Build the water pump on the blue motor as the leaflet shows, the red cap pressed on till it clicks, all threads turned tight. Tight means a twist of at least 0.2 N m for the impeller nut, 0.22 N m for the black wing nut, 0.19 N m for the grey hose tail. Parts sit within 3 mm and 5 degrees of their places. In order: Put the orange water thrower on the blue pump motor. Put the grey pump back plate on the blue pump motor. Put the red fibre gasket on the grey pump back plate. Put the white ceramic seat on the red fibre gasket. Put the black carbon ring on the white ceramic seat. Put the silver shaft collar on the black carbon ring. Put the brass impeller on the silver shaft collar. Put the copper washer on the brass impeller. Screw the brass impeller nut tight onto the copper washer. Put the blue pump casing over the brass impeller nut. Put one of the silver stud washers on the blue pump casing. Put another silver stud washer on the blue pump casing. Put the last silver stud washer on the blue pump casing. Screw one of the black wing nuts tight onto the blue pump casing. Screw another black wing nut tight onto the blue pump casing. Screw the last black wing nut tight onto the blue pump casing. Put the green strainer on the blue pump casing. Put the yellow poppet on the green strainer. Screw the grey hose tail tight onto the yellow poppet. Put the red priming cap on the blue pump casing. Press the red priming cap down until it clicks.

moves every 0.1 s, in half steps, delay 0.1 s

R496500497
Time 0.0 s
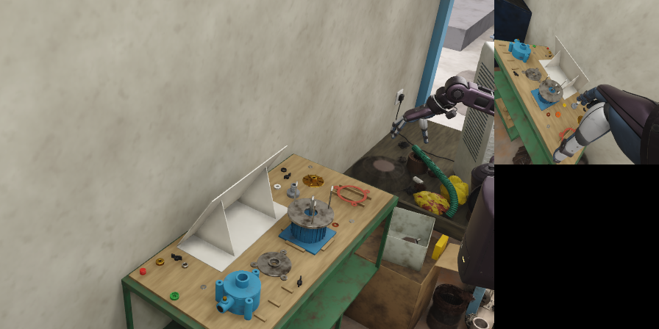C534 R636706604500600500404500528081t513490603i518589604m503590605r489590602l476588586e719679577

R496504497
R498516498e500518500
R498532498e500536500
R498548498e500548500
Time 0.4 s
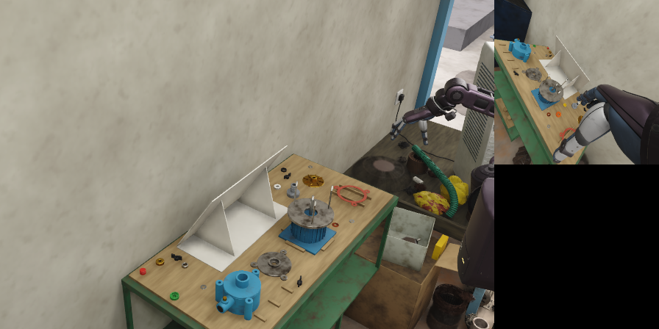C534 R636708604500600500404500528081t513490603i518589604m503590605r489590602l476588586e719680577

R496556499e502548498
R496554499e500548498
R498550498e500550500
R498544498e500548500
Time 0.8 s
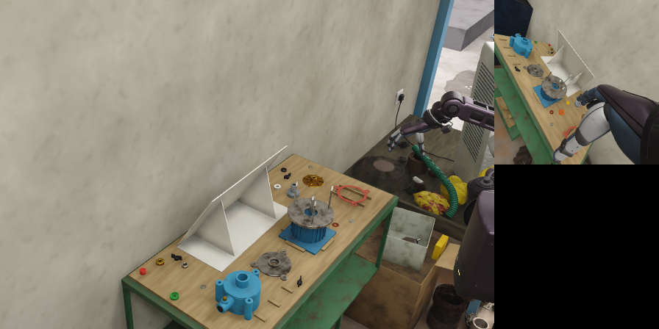C534 R636719604500600500404500528081t513490603i518589604m503590605r489590602l476588586e719690577

R498546498e500548500
R496546497e500548502
R496540497e500542502
R496528497e498534502
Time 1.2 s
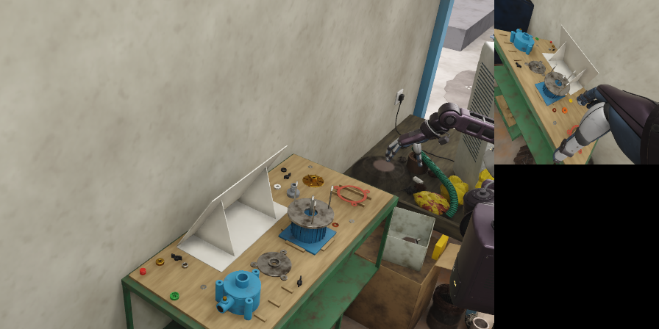C534 R636728604500600500404500528081t513490603i518589604m503590605r489590602l476588586e719700577

Re498524502
hold
hold
hold
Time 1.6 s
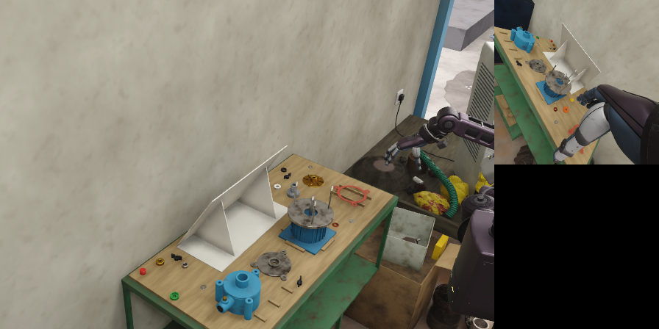C534 R636731604500600500404500528081t513490603i518589604m503590605r489590602l476588586e718705577

hold
R475500493500498500500
R447498488500494500500
R414496480500490500500
R395496476500488500500
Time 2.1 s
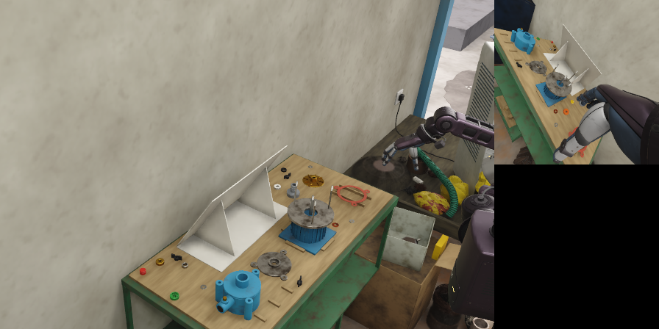C534 R632730603500600500403500526081t513490603i518589604m503590605r489590602l476588586e715704580

R383496474500486500500
R387496475500486500500
R413496477500490500500
R442496483502494500500
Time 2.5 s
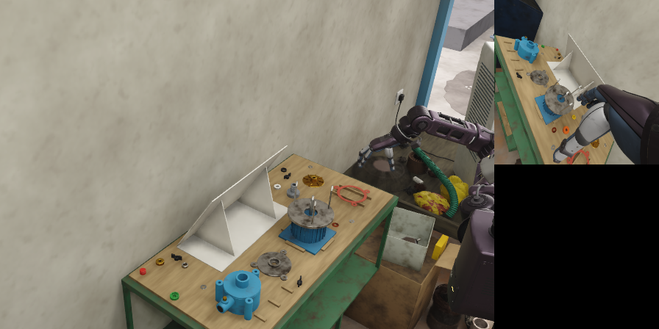C534 R610729599500600500402500517081t513490603i518589604m503590605r489590602l476588586e696707593

R462496487502496500500
R465496489502496500500
R465500491500496500500
R461500491500494502500
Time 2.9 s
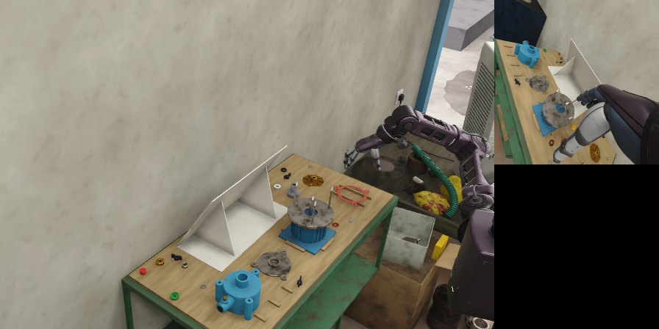C534 R601729596500600500401500514081t513490603i518589604m503590605r489590602l476588586e684713598

R457498488500494502500e454518508
R456496488500494500500
R456496488
R456496488502496500500
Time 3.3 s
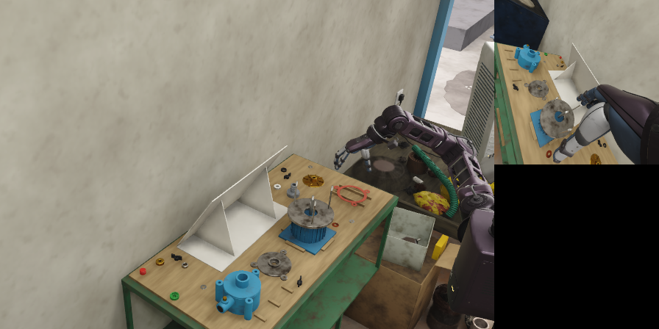C534 R592729595500600499400500510081t513490603i518589604m503590605r489590602l476588586e674716600

R456498488502494500500
R440498483500492500500
R415496478500490500500
R391494471500488500500
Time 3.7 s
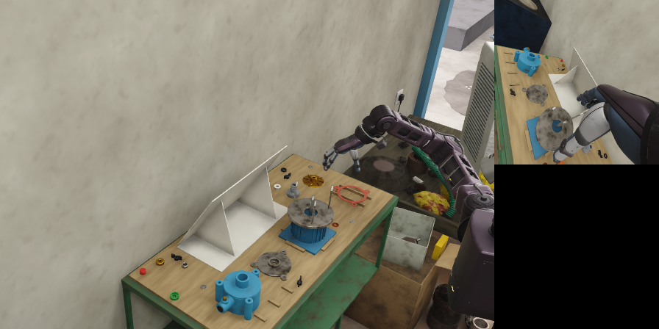C534 R583728593500600500400500506081t513490603i518589604m503590605r489590602l476588586e664715601

R384494470500486500500e414440482
R381494472502486500500e415430474
R382488476502486502500
R387488473502486502500
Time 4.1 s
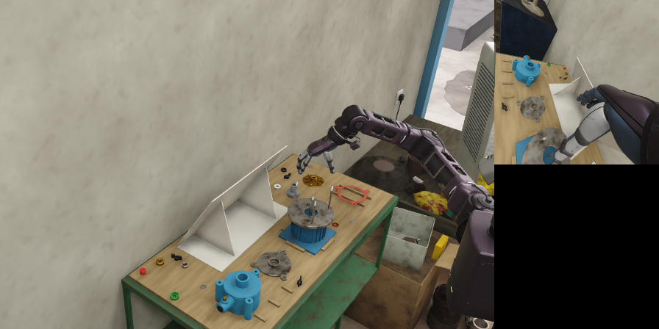C534 R561728587501600500400501497081t513490603i518589604m503590605r489590602l476588586e645708598

R399496475500488502500
R415496478500490502500
R432498481500492502500
R456498486
